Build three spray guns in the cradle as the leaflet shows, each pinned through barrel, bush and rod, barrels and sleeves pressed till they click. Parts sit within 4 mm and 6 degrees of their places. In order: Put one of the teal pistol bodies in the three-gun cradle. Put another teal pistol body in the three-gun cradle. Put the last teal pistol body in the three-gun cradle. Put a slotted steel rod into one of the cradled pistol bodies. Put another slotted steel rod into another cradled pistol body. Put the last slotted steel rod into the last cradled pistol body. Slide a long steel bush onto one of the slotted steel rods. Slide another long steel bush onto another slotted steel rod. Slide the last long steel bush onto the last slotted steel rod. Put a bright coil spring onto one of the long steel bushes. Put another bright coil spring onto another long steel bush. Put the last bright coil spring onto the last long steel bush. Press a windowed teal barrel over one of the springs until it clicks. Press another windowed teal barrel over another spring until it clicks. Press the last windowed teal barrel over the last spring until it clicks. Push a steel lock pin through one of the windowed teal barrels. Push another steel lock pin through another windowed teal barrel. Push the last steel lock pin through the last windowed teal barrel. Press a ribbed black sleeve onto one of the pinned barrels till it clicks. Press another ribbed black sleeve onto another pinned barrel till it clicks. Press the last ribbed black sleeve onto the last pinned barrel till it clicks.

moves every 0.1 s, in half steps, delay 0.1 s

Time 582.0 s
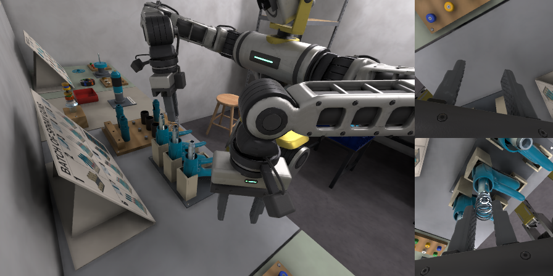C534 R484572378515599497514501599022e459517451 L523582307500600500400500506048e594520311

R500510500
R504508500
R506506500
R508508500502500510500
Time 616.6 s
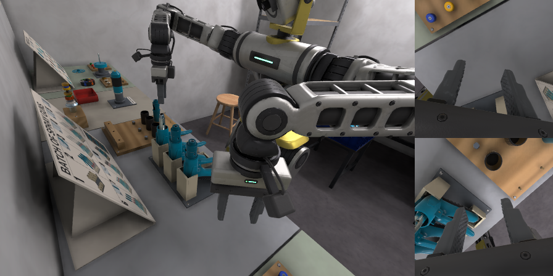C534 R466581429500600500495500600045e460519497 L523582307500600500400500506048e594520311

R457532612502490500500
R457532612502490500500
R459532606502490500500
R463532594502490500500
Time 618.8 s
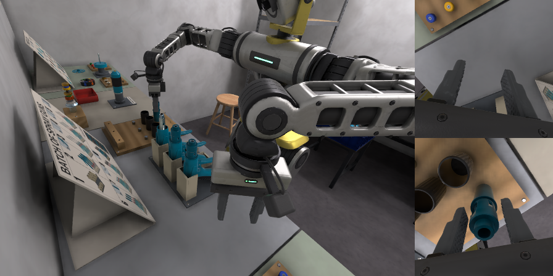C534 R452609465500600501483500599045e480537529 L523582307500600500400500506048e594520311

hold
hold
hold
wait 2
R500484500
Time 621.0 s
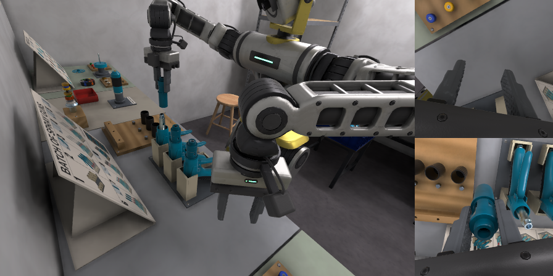C534 R470568419500600500577500436029e461510493 L523582307500600500400500506048e594520311

R525468432500604500500
R525472436500598500500
R522478442500590502500e518458442
R516490458498566502500
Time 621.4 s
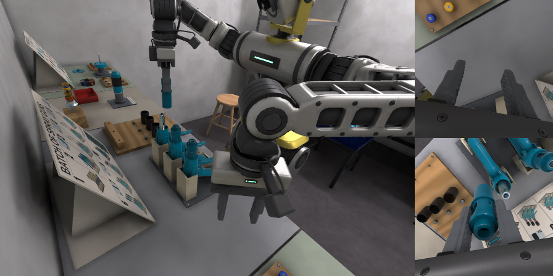C534 R475562406500600500521500402029e462501477 L523582307500600500400500506048e594521311

R508500476498540500500
R502504490500518498500
hold
R500500500500500500500
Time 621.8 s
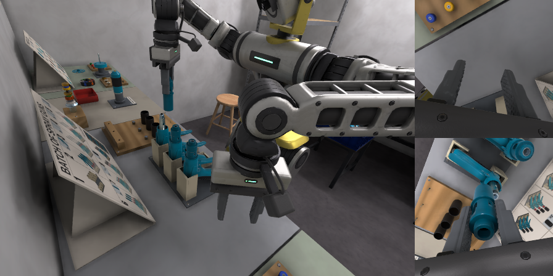C534 R477561399500600500486500401029e465497470 L522582307500600500400500506048e594521311

hold
R498500500
R488502492498500500500
R478506482
R478510482
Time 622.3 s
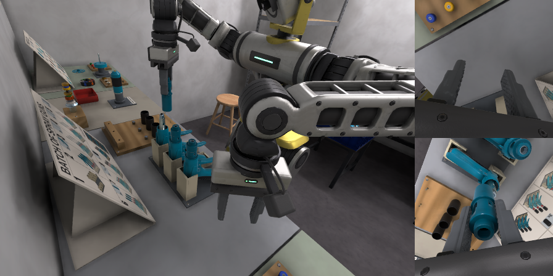C534 R475561398500600499486499401029e464497470 L523582307500600500400500506048e594521311

R484514488
R494520494
R500528498
R500546500
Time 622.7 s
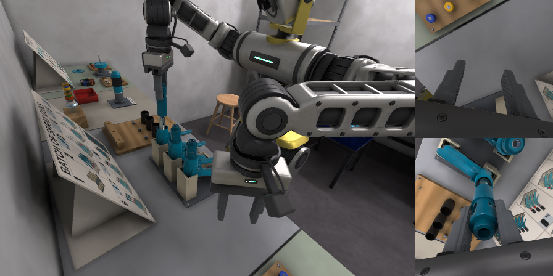C534 R473565396500600499486499401029e463499467 L523582307500600500400500506048e594521311

R500564500498502500500
R500562498
R500554500500500500500
R500548500
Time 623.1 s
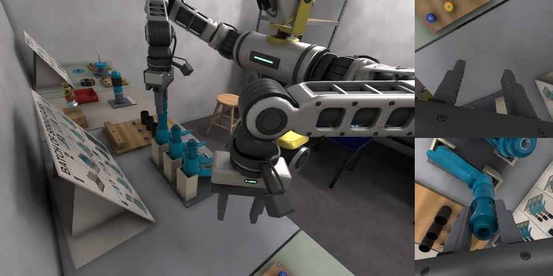C534 R472577396500600498485498401029e461504466 L522582307500600500400500506048e594521311

R500546500e496512488
R500544500
R500542502
R500540502
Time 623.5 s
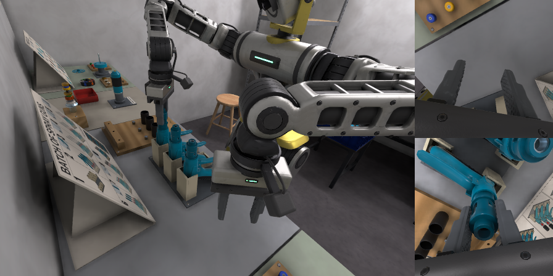C534 R473585396500600499485499401029e460507463 L523581307500600500400500506048e594520311

R500544502
R500536500
hold
hold
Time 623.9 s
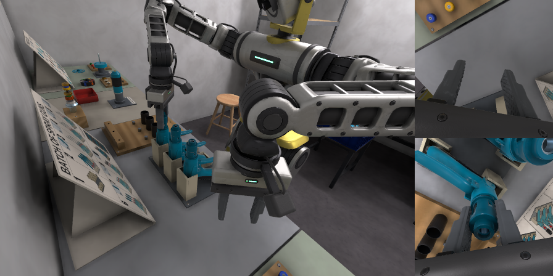C534 R473589396499600499485498401029e459509463 L523582307500600500400500506048e594521311

R500520502
hold
R500522502
R500526502
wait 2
R500514502 L490496512498504500500
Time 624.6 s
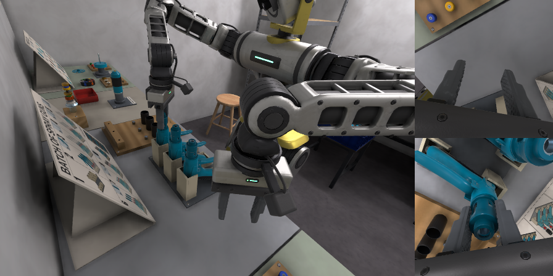C534 R473589396499600498485498401029e459509462 L523581307500600500400500506048e594521311

R500502502500500498515 L480490530496508502500
R500500502 L464486560492516504500
R500496500 L453486586488524506500
R500482500 L443486602484530508500e442470514
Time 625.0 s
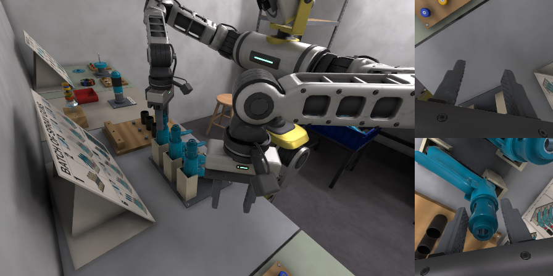C534 R472589396500600499485498401043e459509463 L520580312499600498400499510048e591519311

R500464500 L439488610484530510500e430466521
R500436500 L439488612484530510500e422470527
R502416506498504498495 L441488610484532508497e414474535
R508438532486524486500 L439488610486532508500e410476545
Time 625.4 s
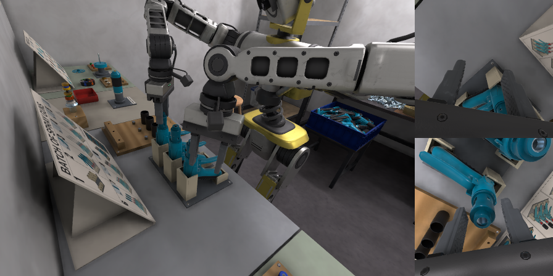C534 R473581396500600498485498401044e461506465 L505577337490598486406495535048e576513315

R512476562472542474494 L439488612486530510500e410476555
R515524578462554466500 L437486614484530510500
R517556580460558464495 L439486612484530508500
R517564578464556466500 L443488604486530508500
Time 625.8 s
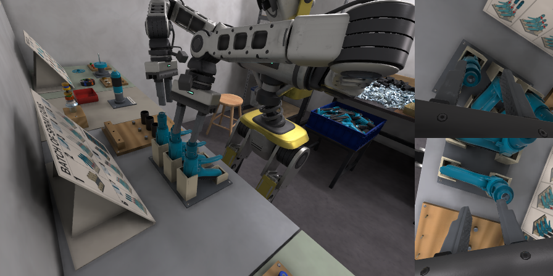C534 R475575407513597478457485411034e461510490 L492574362479595477418495556045e556507327

R515560574466552468494 L445488598486528508500
R513558568466550468500 L449492592488526508500
R511556568466550468500 L453498588488524508500
R509556570466552468492e641566607 L461508572490520506500
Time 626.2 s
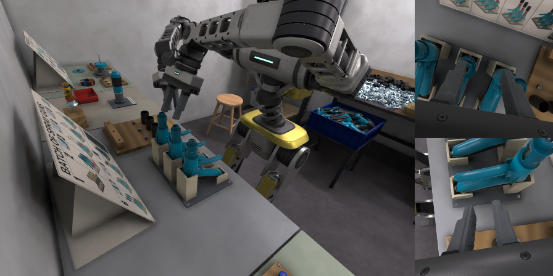C534 R478587421520584449425480437023e475533524 L481572382470591473430498571045e540505344

R507562578464554466500e645524583 L474520546494514504500
R505568578466554468500e622498555 L488524520
R501574566472546474500e586508529 L496514506500502502500
R498572548480532482500e554530512
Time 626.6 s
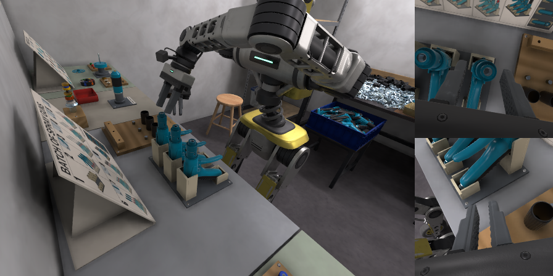C534 R480602440511559420402492481015e504541542 L473575396463589472440500580045e533507354

R498556524490516492500e516524502
R500536508498504498500e474498492
R500516500e472488494
Re488496496
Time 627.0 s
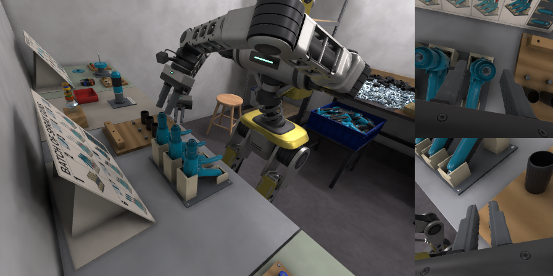C534 R479614446502550413400500497015e509545544 L473575396462588472440500580045e533508354

hold
hold
R500500500 L500502500
hold
hold
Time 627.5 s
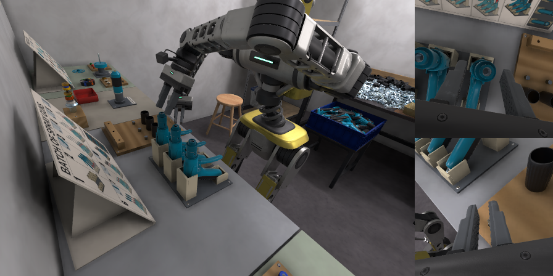C534 R479615446503550414400500497015e508544543 L473575396462588472440500580045e533508354

L498502500
hold
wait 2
R500508498498500500500e474490492
R498520496e446478484
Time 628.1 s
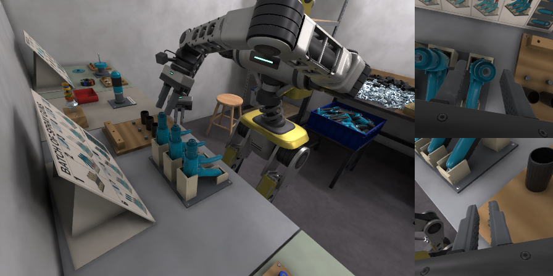C534 R479615446503550414400500497015e508544543 L473576396462588472440500580045e533508354

R496526498e444482480
R498524500e454486482
R500514502
R500504500
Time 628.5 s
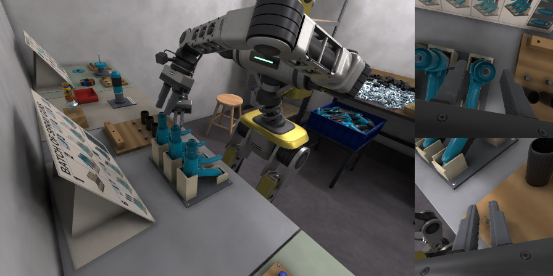C534 R479620446503550413400500497015e497540539 L473576396462588472440500580045e533508354

hold
hold
R500500500500500500486
hold
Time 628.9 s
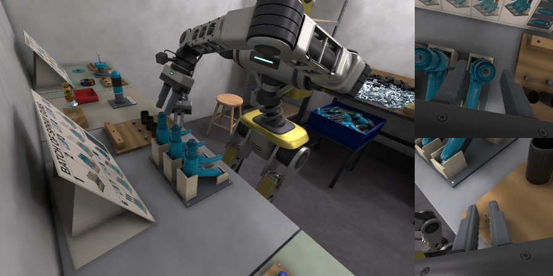C534 R479620446503550413400500497013e496540539 L473576396462588472440500580045e533508354

hold
hold
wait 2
R500486500 L494504498
R500466500 L488508496
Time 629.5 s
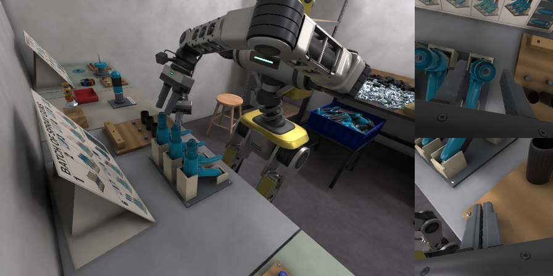C534 R479620446503550413400500497002e496540539 L473576396462588472440500580045e533508354

R500438498500498500500 L490514496
R498414494496494504500 L498516498
R494406476482472520500 L500510500
R486410458466450536500 L500504500500500500467
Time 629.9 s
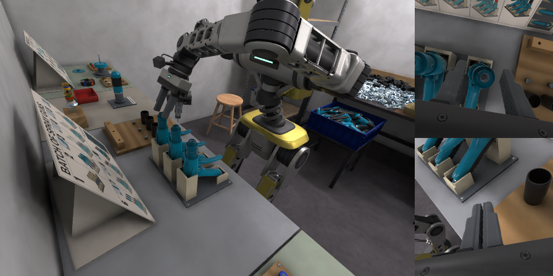C534 R479605445505548412400496492002e501532541 L471579395462588472440500580045e532510354

R480432446454434548500
R480454442450428554500
R480464442448426556500
R482468446448426556500
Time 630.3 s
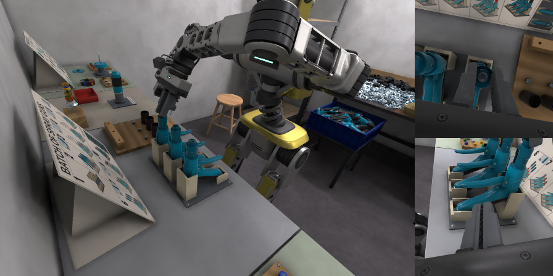C534 R475592433538525411424453455002e489537535 L471579395463588472440500580019e532510354

R482470448450426556500
R482472450450426556500 L500500500500500500490
R480474452450424556500
R478478454450424556500
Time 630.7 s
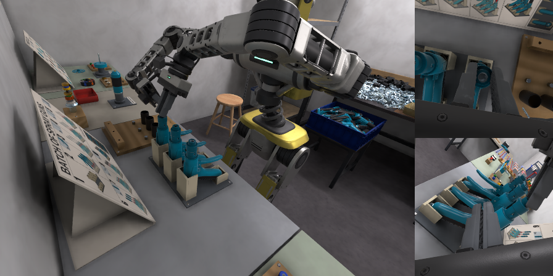C534 R471585422574519436482413454002e466540513 L471579395463588472440500580019e532510354

R476480454450426554500
R474480454450426554500e463486376
R470482454450426556500e475476380 Le500494504
R470488456450428554500e485474392
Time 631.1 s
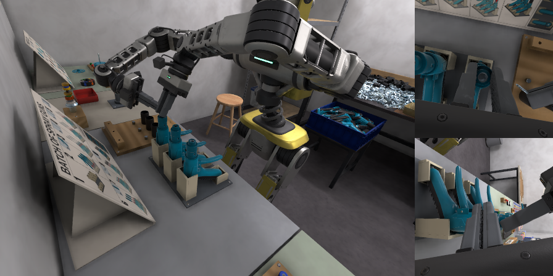C534 R465581412589537474538407496002e455539486 L471579395463588472440500580019e532510354

R486514466458438546500
R504540476468452536500
R516542490480474520500
R522530502
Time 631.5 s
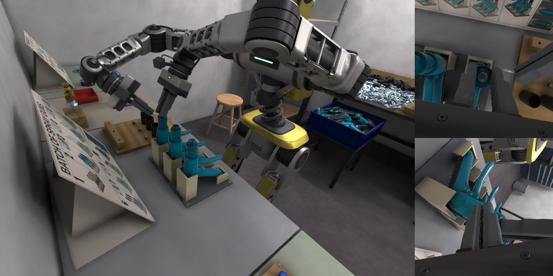C534 R463585405580560497556428541002e454536468 L471579395462588472440500580019e532509355

R516514506500500502500
hold
R500500500
hold
hold
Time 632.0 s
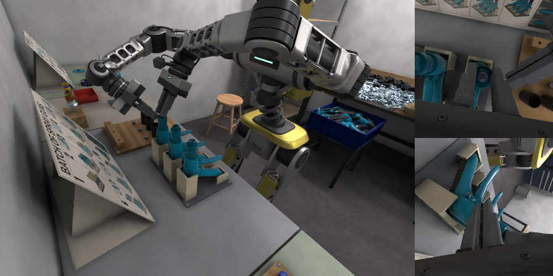C534 R466588406579562497557429542002e454537470 L471579395463588472440500580019e532509355

hold
hold
R500502500
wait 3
R506504500496500498500
R510506498494502496500
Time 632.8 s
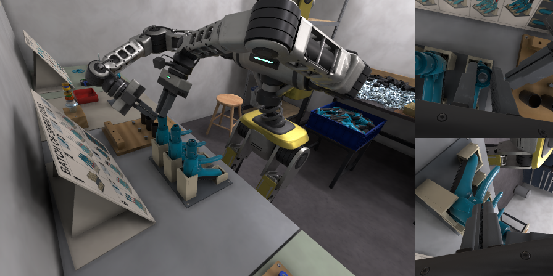C534 R466588406579562497557429542002e454537470 L471579395463588472440500580019e532509355

R510504494496502498500
R508500490
R508500488
R508500488
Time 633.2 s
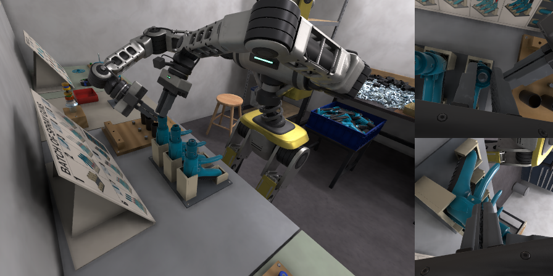C534 R468589405580560495556430544002e454538471 L471579395463588472440500580019e532509355

hold
hold
hold
R502500498
R504500494
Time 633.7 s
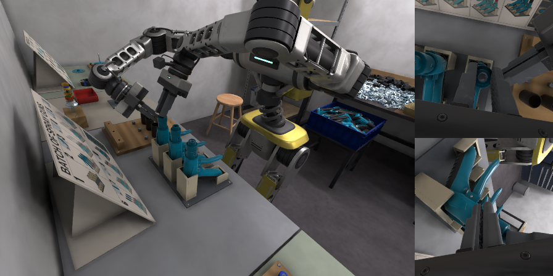C534 R469589403580560495556430544002e454538470 L471579395463588472440500580019e532509355

R506500492
R506500492
hold
hold
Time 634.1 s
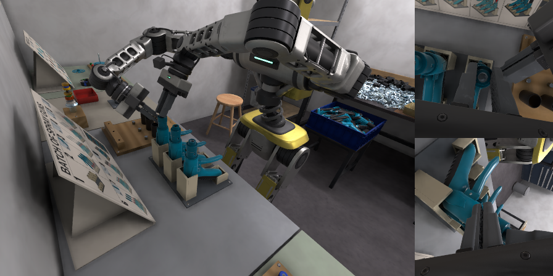C534 R470589402580560495556430544002e454538469 L471579395463588472440500580019e532509355

hold
R500500500500500500510
hold
hold
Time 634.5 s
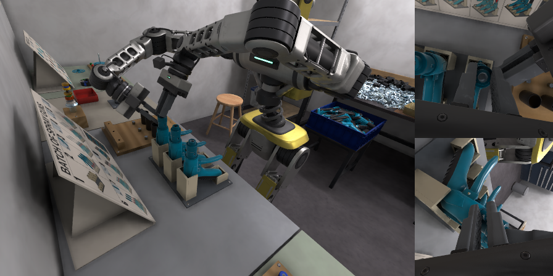C534 R470588402580560495556430544009e454538469 L471579395463588472440500580019e532509355

hold
R492494500
R480484502
R470472512506510492500
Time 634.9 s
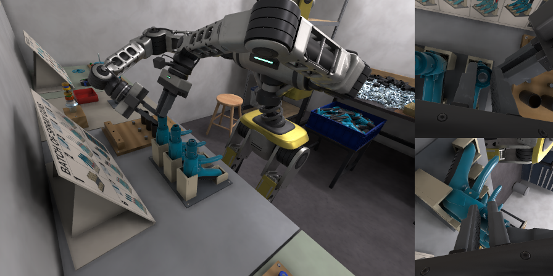C534 R469588402580560495556430544012e454538468 L471579395462588472440500580019e532509355

R468458530520528478500
R478466550534548464500
R501494564546564452500e507508594
R515516570554574444500 L500500500500500500540
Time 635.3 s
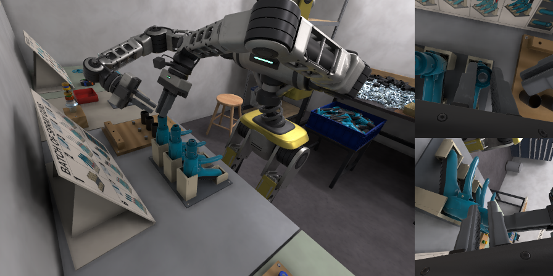C534 R463581409587546482548414515012e454538475 L471579395462588472440500580019e532509355

R515520570556576442500 L500500500500500500540
R513522570554576444500 L500500500500500500534
R511524570554576444500
R509526570556576442500 L502510500
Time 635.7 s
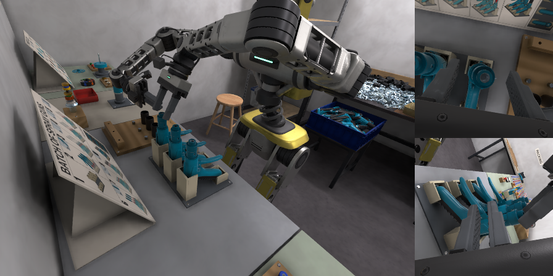C534 R466586425580523445500408461012e460540502 L471579395462588472440500580062e532509355

R507528572556576442500 L502528500
R505530572554576444503 L502540500
R505534576554576444500 L500542500
R505536578556576442500e619480579 L500532502
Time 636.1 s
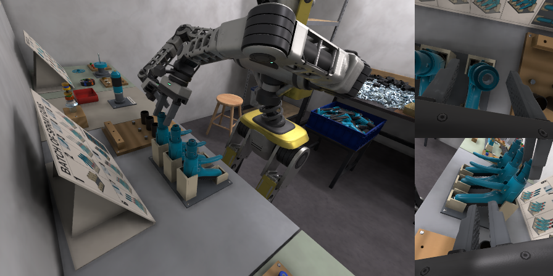C534 R468592441548524416436443448015e479538528 L471585395463588472440500580062e531511355

R505540580556576442500e618472563
R503556572548566450500e582472537
R502582556536548462500
R500586534522530478500 L500500498500500500467
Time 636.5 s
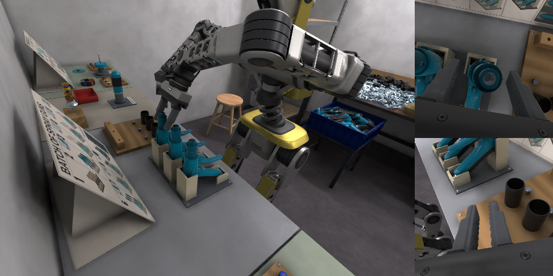C534 R469603457515545412402492480015e502533542 L471588395462588472440500580062e530514355

R500564514510512492500
R500536504502502498500 L500500500
hold
hold
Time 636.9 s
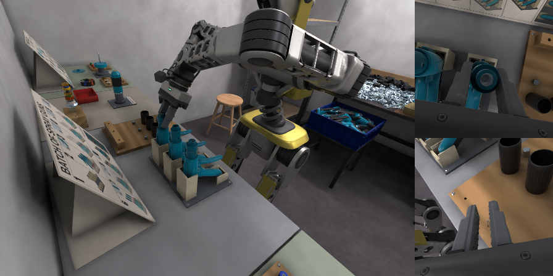C534 R469615460510550414401500488015e498534540 L471588395462588472440500580030e530513355

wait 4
L500498502
hold
hold
hold
R500510500 L500498500500500500514
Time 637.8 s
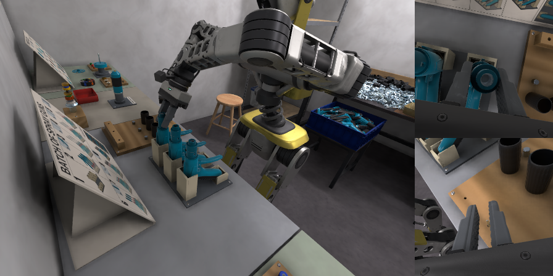C534 R469615460510550414401500488015e498534540 L471588395463588471440500580030e530513355

R500520500
R500524500
R500520500 L500498498
R500512498 L500488498
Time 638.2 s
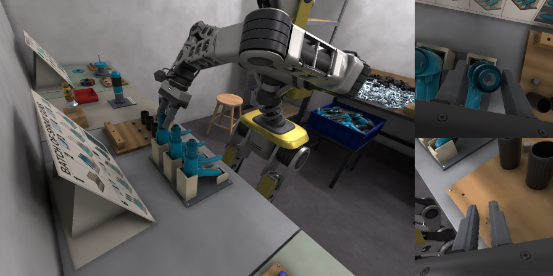C534 R469619460510550414401500488015e496535539 L471588395462588471440501580044e530513355

R500504500502500500485 L500470500
L502442498
L508424492
R500500500 L530430468
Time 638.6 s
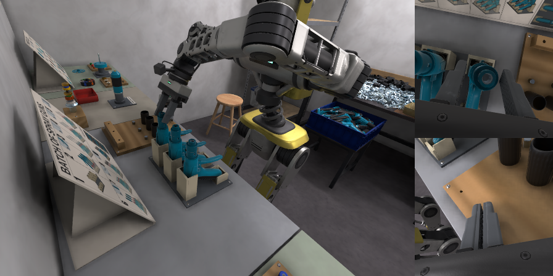C534 R469620460510551414401500488002e495536539 L471581395462588472440500580044e532510355

L552452444
L559486432
L556514438
L538528458500498500500
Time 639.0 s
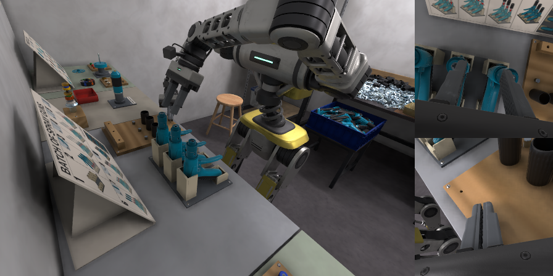C534 R469620460510551414401500488002e495536539 L481570385462588472440500580044e542503343

L518526480
L506516494
hold
L500502500
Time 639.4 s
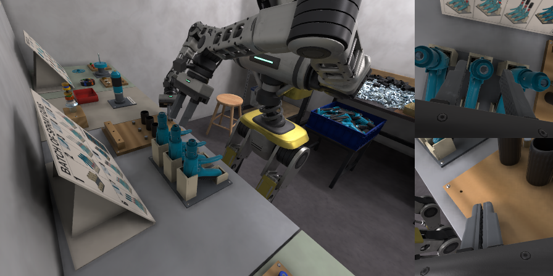C534 R469620460510551414401500488002e495536539 L486575379462588471440500580044e546505338

hold
R500498500 L498502500
R500486500 L492506496
R500468500 L488512494
R500436500498500500500 L490518494502502500500
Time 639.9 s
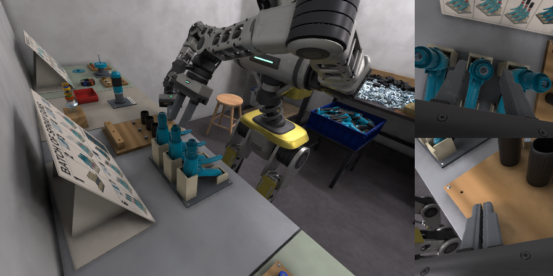C534 R469619460510551414401500488002e496535539 L486576378462588471440500580044e545505338

R500410494496496502500 L494518496
R502398472484480512500 L498510498500500500500
R504398446470460524500 L500504500500500500468
R505416424456442538500
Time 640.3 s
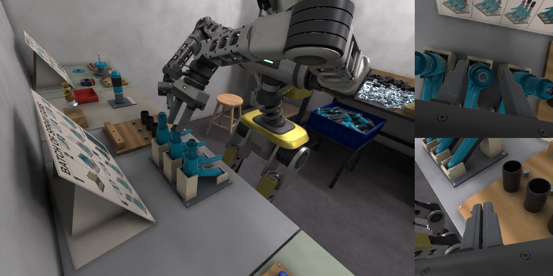C534 R469601457514547413402495482002e503530542 L484579377462588472440500580044e545507337

R509438408446430546500
R509452404442426550500
R509456406442426550500
R509458408442426550500
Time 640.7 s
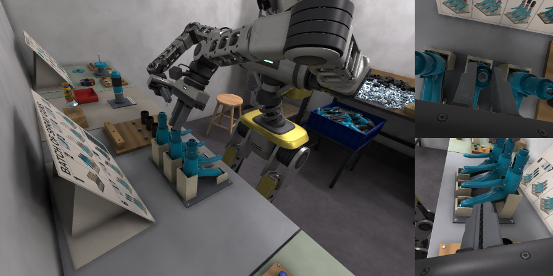C534 R471586439547524415429452448002e486537533 L484579377462588472440500580019e545507337

R507460410442424550500 L500500500500500500490
R507462412444424550500
R505464414444426552500e427500357
R503466414442426550500e445492350
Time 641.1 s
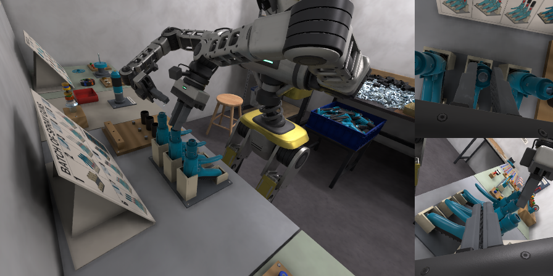C534 R472577419582517445487413453002e463541507 L484579377462588472440500580019e545507337

R501470414442426550500e461486340
R499472414444426550500
R497476414444426550500
R501504420448430548500 L500500500
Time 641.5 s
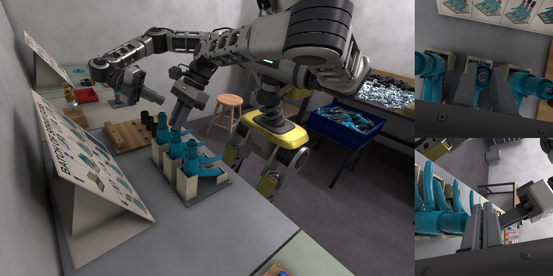C534 R472570401592536485537407502002e454538472 L484579377462588472440500580019e545507337

R505536430454440542500
R512572460472464524500
R520592490490486508500
R522574508
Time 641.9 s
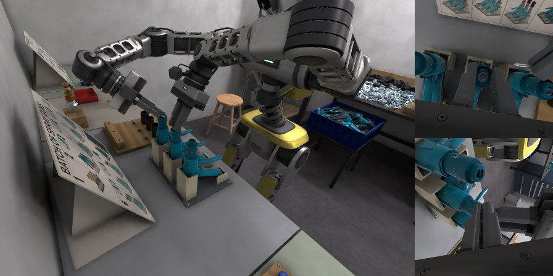C534 R473574387580560507550428548002e458537449 L484579377462588472440500580019e545507337

R522540510
R514516508e496498514
hold
hold
